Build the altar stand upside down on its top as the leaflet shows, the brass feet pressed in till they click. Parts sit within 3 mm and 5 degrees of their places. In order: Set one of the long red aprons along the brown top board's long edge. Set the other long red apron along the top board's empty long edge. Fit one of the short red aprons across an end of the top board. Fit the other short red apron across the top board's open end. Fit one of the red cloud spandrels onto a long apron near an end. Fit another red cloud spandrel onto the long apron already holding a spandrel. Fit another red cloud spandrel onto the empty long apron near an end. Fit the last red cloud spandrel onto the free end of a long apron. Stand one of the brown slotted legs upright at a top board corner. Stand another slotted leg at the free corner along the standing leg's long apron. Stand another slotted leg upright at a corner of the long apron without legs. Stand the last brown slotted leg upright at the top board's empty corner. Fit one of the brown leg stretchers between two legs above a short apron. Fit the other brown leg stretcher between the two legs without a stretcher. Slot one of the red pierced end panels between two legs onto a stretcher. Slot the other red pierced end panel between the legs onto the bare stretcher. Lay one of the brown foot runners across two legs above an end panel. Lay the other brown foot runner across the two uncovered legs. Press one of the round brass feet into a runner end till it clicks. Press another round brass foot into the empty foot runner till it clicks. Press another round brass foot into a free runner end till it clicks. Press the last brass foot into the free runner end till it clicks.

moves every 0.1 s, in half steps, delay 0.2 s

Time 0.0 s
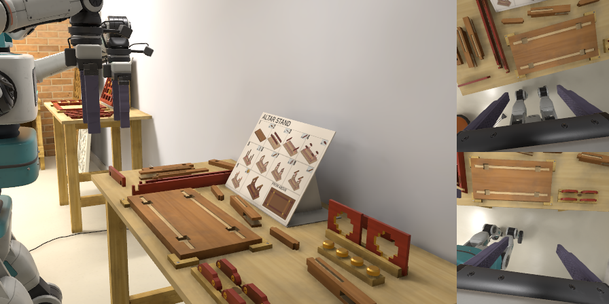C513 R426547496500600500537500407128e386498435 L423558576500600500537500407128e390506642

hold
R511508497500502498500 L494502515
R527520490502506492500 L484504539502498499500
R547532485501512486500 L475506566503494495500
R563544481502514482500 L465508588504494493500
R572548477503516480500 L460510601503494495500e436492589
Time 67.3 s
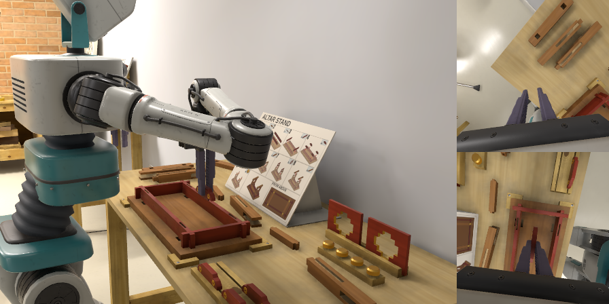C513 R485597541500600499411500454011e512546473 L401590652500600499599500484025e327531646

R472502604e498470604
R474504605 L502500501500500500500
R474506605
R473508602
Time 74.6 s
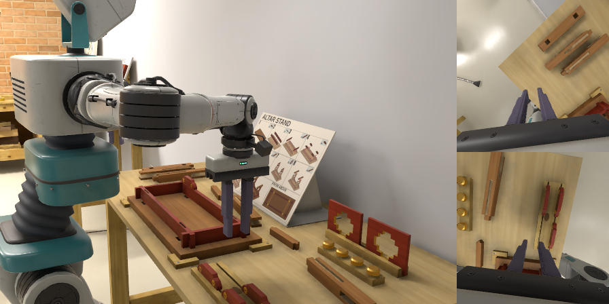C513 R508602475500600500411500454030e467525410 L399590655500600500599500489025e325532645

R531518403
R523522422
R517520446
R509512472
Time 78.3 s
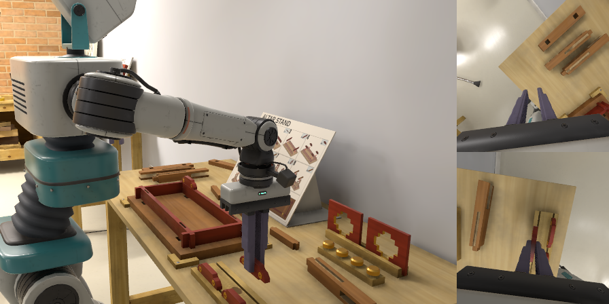C513 R514607461500600500411500454011e463524408 L399590655500600500599500489025e325532645

R487480607
R487486607
R485488605
R485490605e584524565
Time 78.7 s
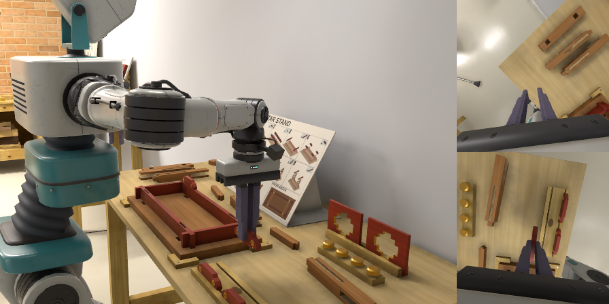C513 R511602484500600499411500454011e480530416 L399590655500600500599500489025e325532645

R485492605e582518576
R487494607
R487496607
R484502607
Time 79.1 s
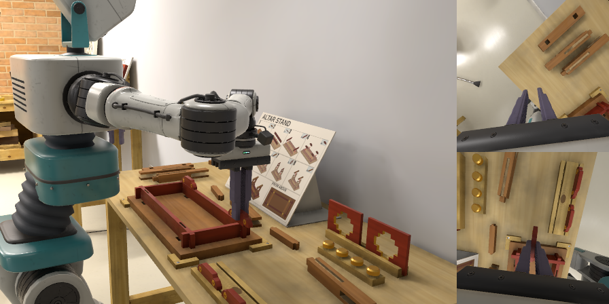C513 R508600508500600499411499454011e498535434 L399590655500600500599500489025e325532645

R486508601
R489514582
R492518555
R497512527
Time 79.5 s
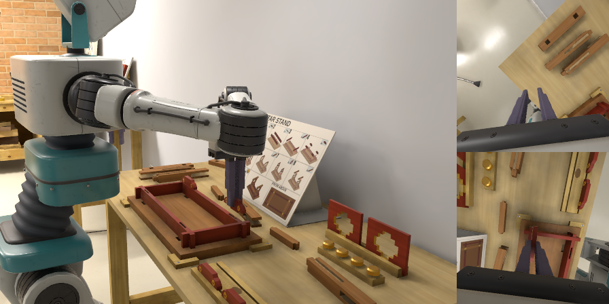C513 R505602529500600499411499454011e509540455 L399590655500600500599500489025e325532645

hold
hold
hold
hold
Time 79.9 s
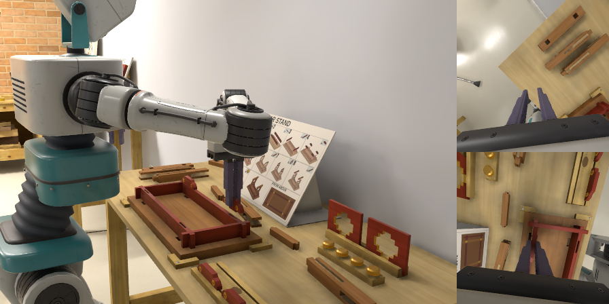C513 R504603532500600500411500454011e510541458 L399590655500600500599500489025e325532645

hold
hold
R499500497
hold
R500500500
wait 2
R500512500
R499524502
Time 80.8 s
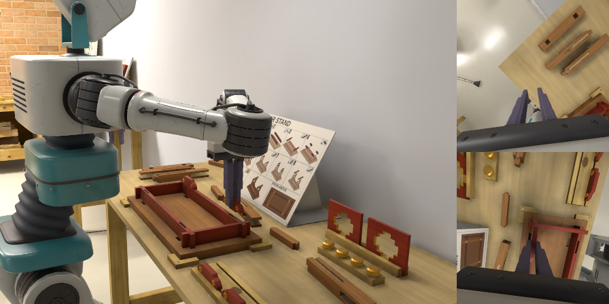C513 R504603532500600500411500454011e510541457 L399590655500600500599500489025e325532645

R499522502
R500512500
R500506500
R500504500
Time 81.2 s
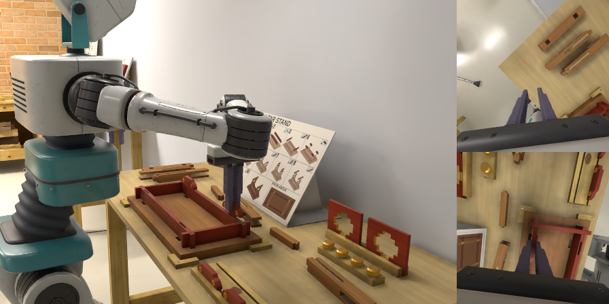C513 R504607532500600500411500454011e510543458 L399590655500600500599500489025e325532645

R502502501
R503500502
R501500503
R496500502
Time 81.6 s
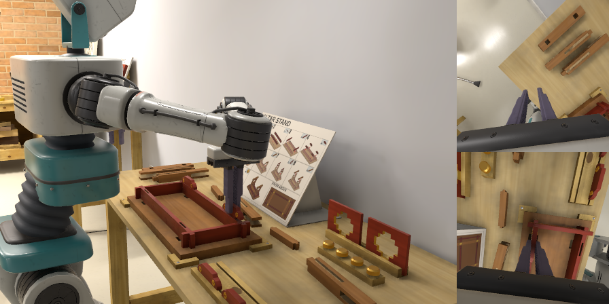C513 R505608533500600500411500454011e510543458 L399590655500600500599500489025e325532645

R496500499
R495500497
R499500497
R504502498
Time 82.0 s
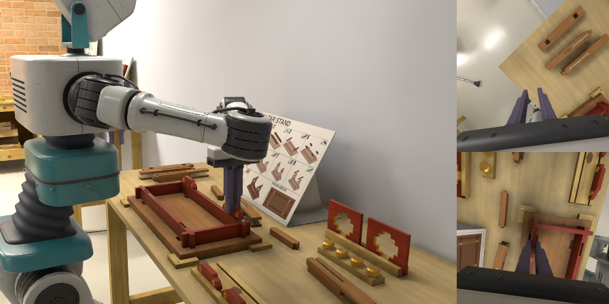C513 R504608532500600500411500454011e510543457 L399590655500600500599500489025e325532645

R503504499
R501504503
hold
hold
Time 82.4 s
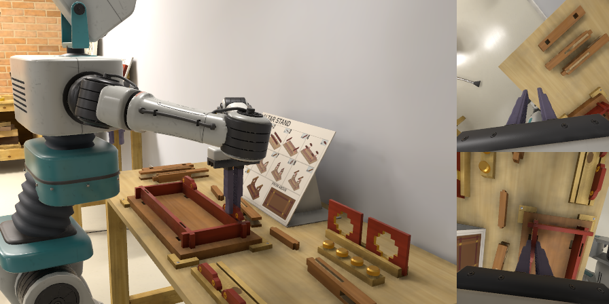C513 R504609532500600500411500454011e509543457 L399590655500600500599500489025e325532645

hold
R500506500
R500508500
R498506499
hold
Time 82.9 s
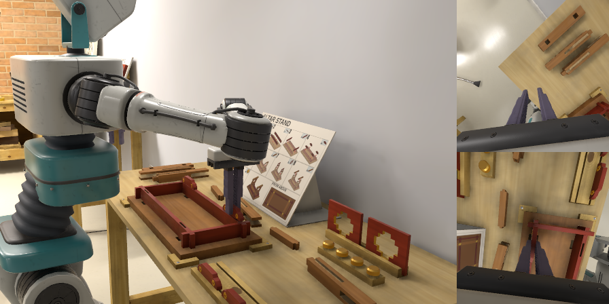C513 R504610532500600500411500454011e509544457 L399590655500600500599500489025e325532645

hold
R500502500500500500514
hold
hold
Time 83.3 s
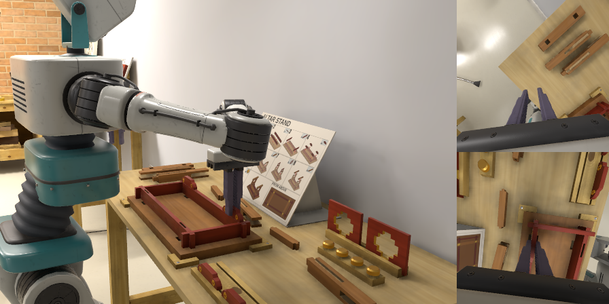C513 R504610532500600500411500454011e509544457 L399590655500600500599500489025e325532645

hold
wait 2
R500478500
R501454496
R500446471
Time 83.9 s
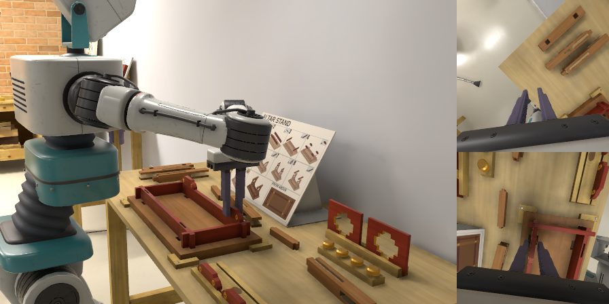C513 R504610532500600500411500454025e509543457 L399590655500600500599500489025e325532645

R502452443
R501466419
R501482405499500502505
R501494400
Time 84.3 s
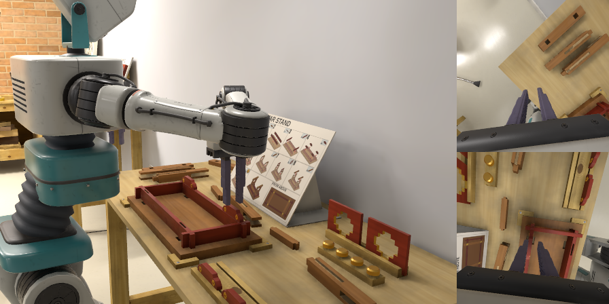C513 R505599524500600500411501454025e505538446 L399590655500600500599500489025e325532645

R503498398
R503502398
R501504400
R501506400
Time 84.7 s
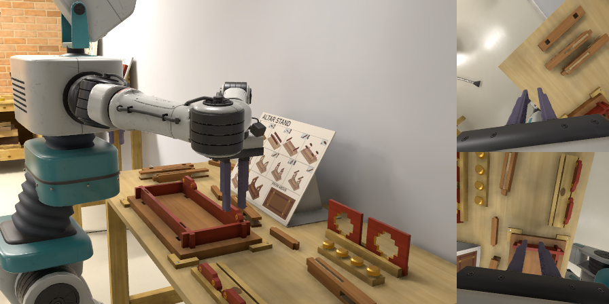C513 R505597502500600500411500454030e490533425 L399590655500600500599500489025e325532645

R503508398
R501510400e406474447
R501512400
R501514400
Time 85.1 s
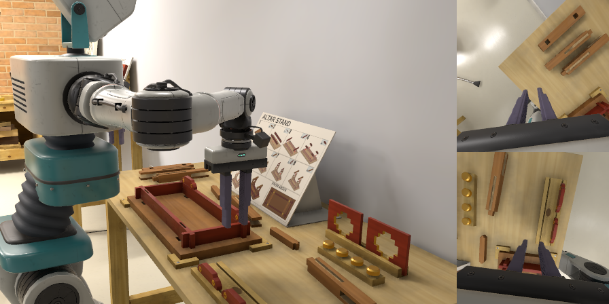C513 R505599479500600500411500454030e469526411 L399590655500600500599500489025e325532645

R501516400
R503520401
R503524406e436486488
R501526426e458496494
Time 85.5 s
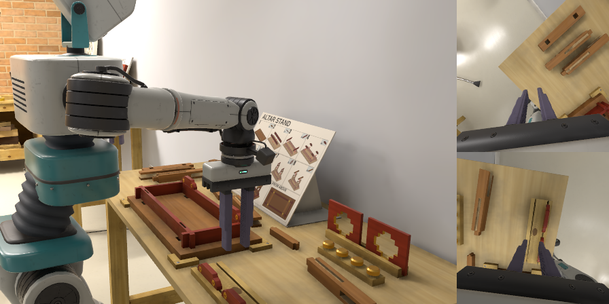C513 R506602457500600500411500454030e451521405 L399590655500600500599500489025e325532645

R500524452e476498496
R501516477
R500506493
R500500500
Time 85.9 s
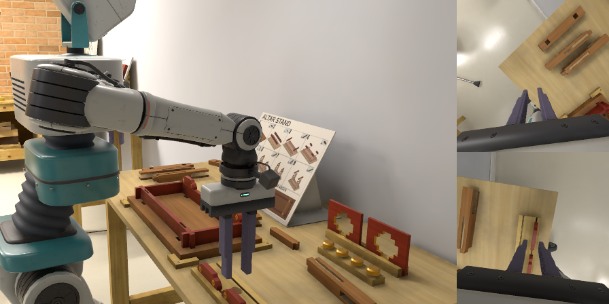C513 R506607443500600500411500454030e445520404 L399590655500600500599500489025e325532645

hold
hold
hold
R500514500
R499530502501498498500
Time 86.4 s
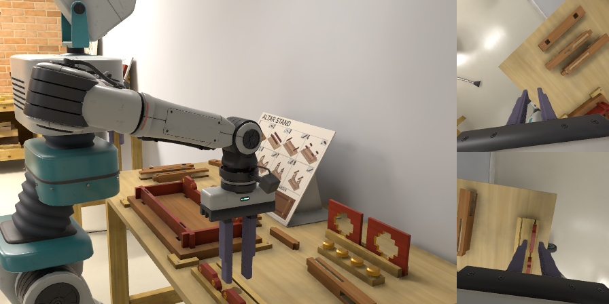C513 R506608443500600500411500454030e445520405 L399590655500600500599500489025e325532645

R502540501
R500544500
R500544500
R500540500
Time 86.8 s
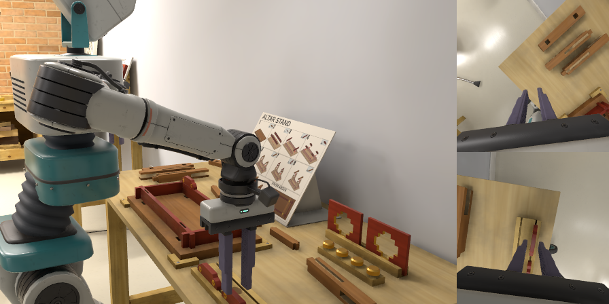C513 R506616443500600500412500453030e447520405 L399590655500600500599500489025e325532645

R500524500
hold
hold
R500498500500500500470
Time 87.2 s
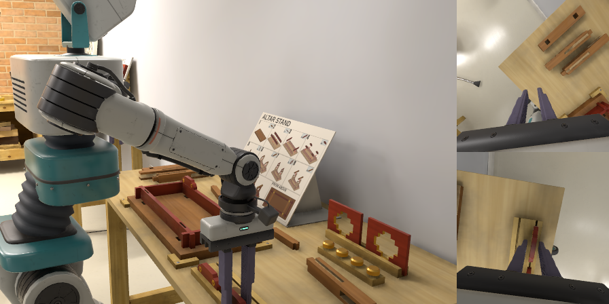C513 R506621443500600500412500453030e450521405 L399590655500600500599500489025e325532645

hold
hold
hold
hold
hold
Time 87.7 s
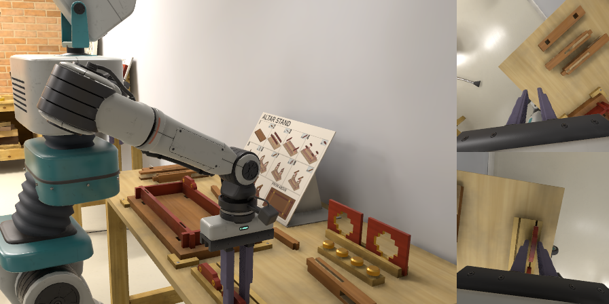C513 R506621443500600500412500453011e450521405 L399590655500600500599500489025e325532645

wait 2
R500476500e485506497
R502452504
R517438525
R527436549
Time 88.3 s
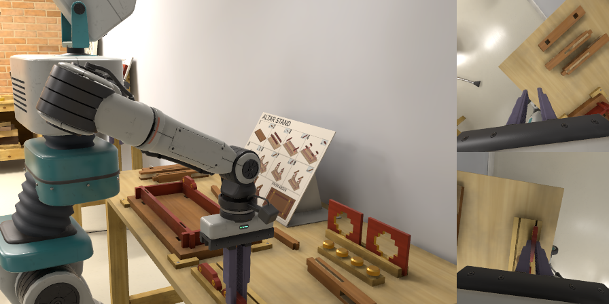C513 R506618443500600500411500454011e447521405 L399590655500600500599500489025e325532645

R521444574
R502458590
R485468598
R477476600
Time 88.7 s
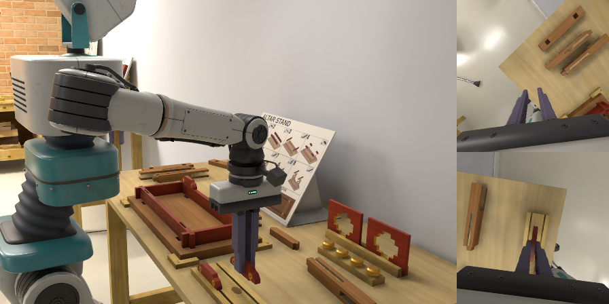C513 R510605455500600500411500453011e457523406 L399590655500600500599500489025e325532645

R472482599
R468486599
R465488599
R462490600
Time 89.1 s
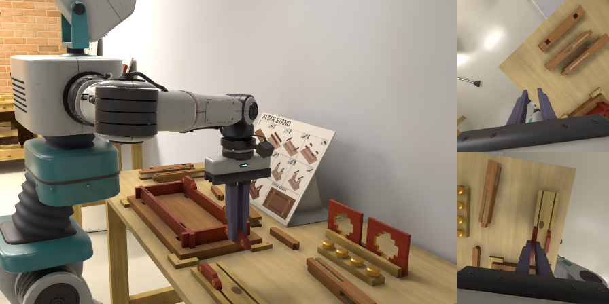C513 R505600477500600500412500453011e472527412 L399590655500600500599500489025e325532645

R461494599
R460494596e589524579
R459496595e584516590
R456496595e578518602
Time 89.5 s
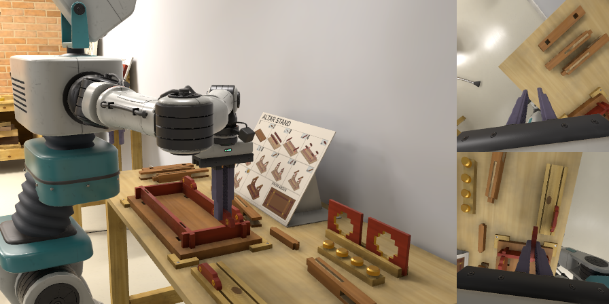C513 R496598499500600500412500453011e492533427 L399590655500600500599500489025e325532645

R454498594e569524613
R454500594e558520622
R453500596e547516625
R451500595e534510626
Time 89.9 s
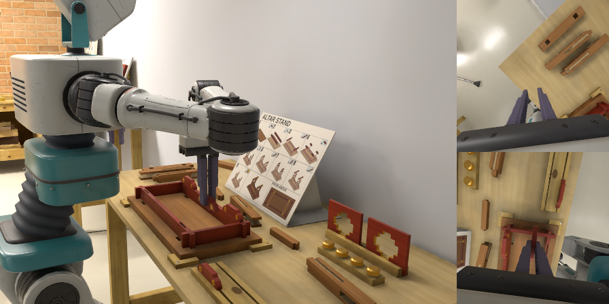C513 R486597520500600499412500453011e508538453 L399590655500600500599500489025e325532645

R448502593
R446502592
R446504589
R446506589
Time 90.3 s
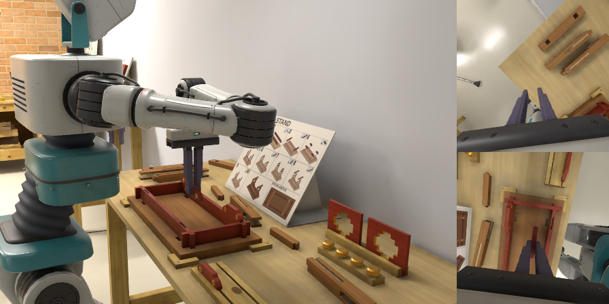C513 R475597541500600499411500453011e514540481 L399590655500600500599500489025e325532645

R443506589
R440506587
R437508583
R434510581
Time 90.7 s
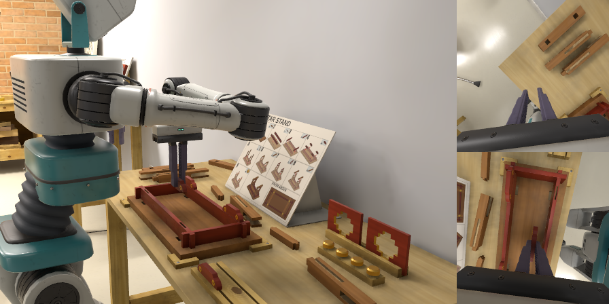C513 R463598561500600499411500453011e509541507 L399590655500600500599500489025e325532645

R429514575
R425516566
R435516543
R450514522
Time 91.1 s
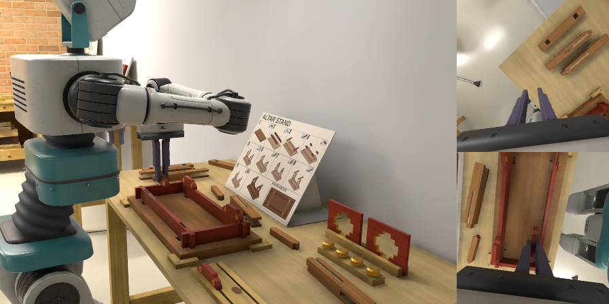C513 R448601578500600499411500454011e498542527 L399590655500600500599500489025e325532645

R473508508
hold
hold
hold
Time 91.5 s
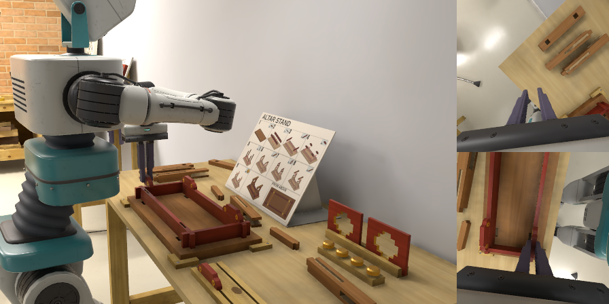C513 R438603583500600500411500453011e494543532 L399590655500600500599500489025e325532645

R500512500
R500524500
R501522498
R502512501
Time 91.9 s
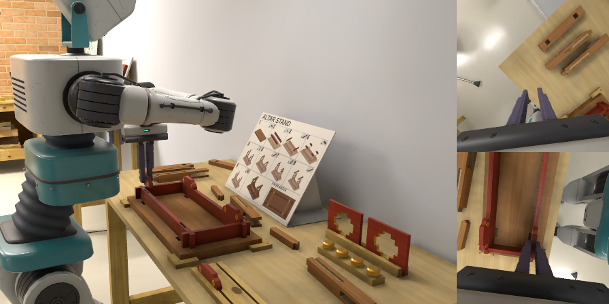C513 R439605583500600500412500453011e494545532 L399590655500600500599500489025e325532645

R500506500
R500504500
R502502501
R503502502
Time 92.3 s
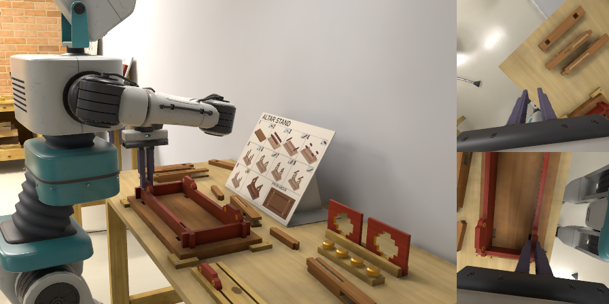C513 R439608583500600500412500453011e494546531 L399590655500600500599500489025e325532645

R501500503
R497500501
R494500498
R496500495
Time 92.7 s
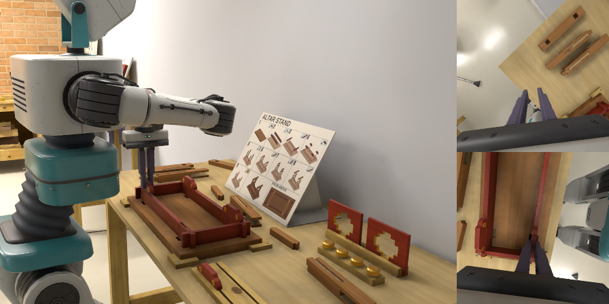C513 R439608583500600500411500453011e493546532 L399590655500600500599500489025e325532645

R501500496
R505502496
R503504499
R502506501
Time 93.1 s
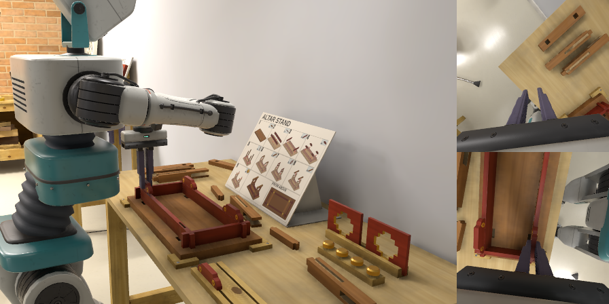C513 R438608582500600501411500453011e494546531 L399590655500600500599500489025e325532645

hold
hold
hold
R500504500
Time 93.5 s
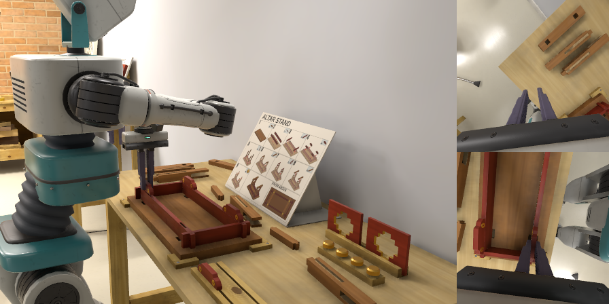C513 R439609583500600500412500453011e494546531 L399590655500600500599500489025e325532645

R500508500
hold
hold
hold
hold
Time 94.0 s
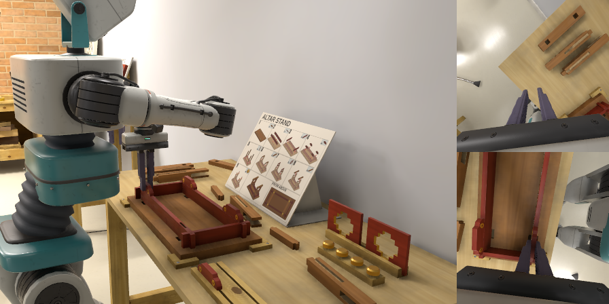C513 R439610583500600500412500453011e494547531 L399590655500600500599500489025e325532645

R500502500500502500514
hold
hold
hold
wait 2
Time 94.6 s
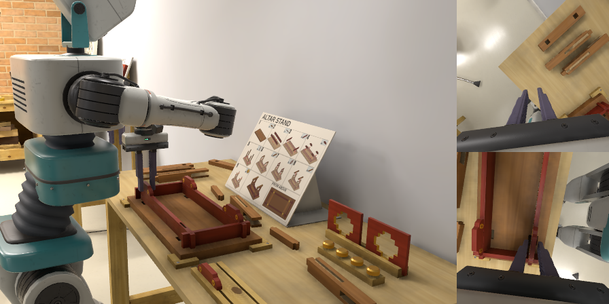C513 R439610583500600500411500454025e494547531 L399590655500600500599500489025e325532645

R500476500
R504454498500498500500
R523450477500494500500
R548456453500490500500
R565466438500488500500
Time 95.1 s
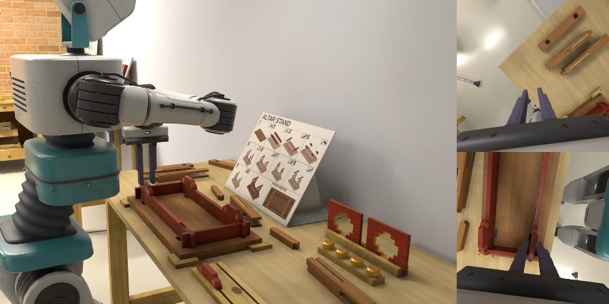C513 R441602580500600501412500452025e496543529 L399590655500600500599500489025e325532645

R571476429497488501500
R572482428497486501500
R572484428498486499500
R572486428498488499500
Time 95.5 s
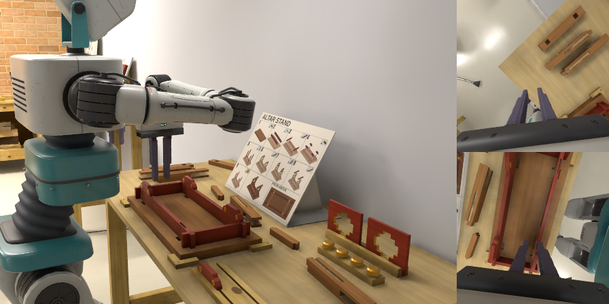C513 R456596566500600501417500444025e507540511 L399590655500600500599500489025e325532645

R575486427498486499500
R575486427497486501500
R572488428497488501500
R572488428498488499500
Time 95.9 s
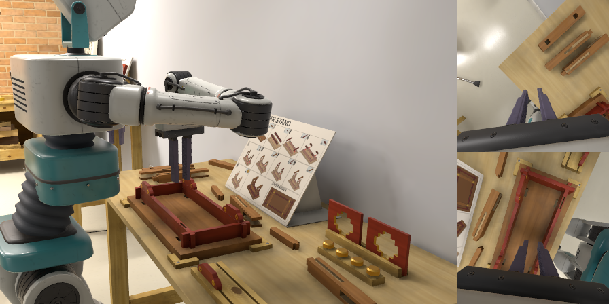C513 R472593550500600501424500436025e514538488 L399590655500600500599500489025e325532645

R573488426498486499500
R574488429498486499500
R574490429498486499500
R574490429498488499500
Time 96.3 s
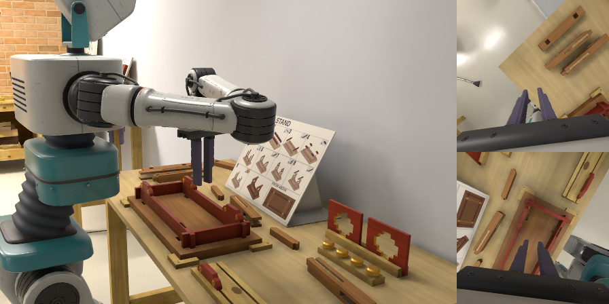C513 R488590534500600501431500428025e512536463 L399590655500600500599500489025e325532645

R571490429498488499500
R558490442498490499500
R541494460498492499500
R520498480
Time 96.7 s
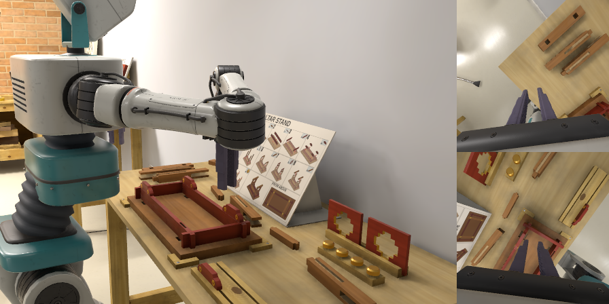C513 R503588519500600501437500422025e505535445 L399590655500600500599500489025e325532645

R506500494
hold
R500500500
B500500499
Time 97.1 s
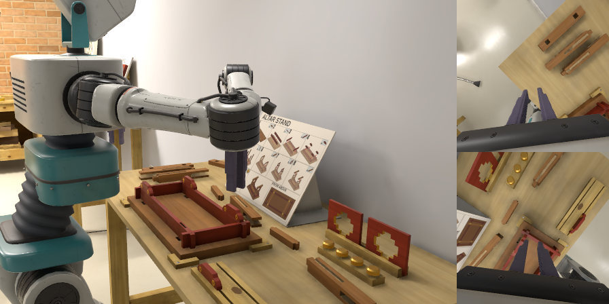C513 R506588516500600500439500421025e504534442 L399590655500600500599500489025e325532645

B500500492
B500500478
L501500498 B500500462
R501500498 B500500449
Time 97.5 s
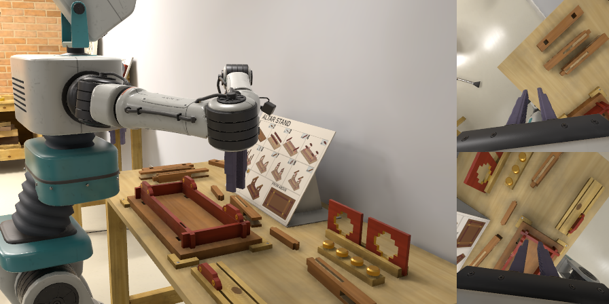C513 R506588513500600500436500423025e501534439 L403590654500600500599500486025e329532647

L503500499 B500500439
R499500497 B500500433
B500500432
B500500434
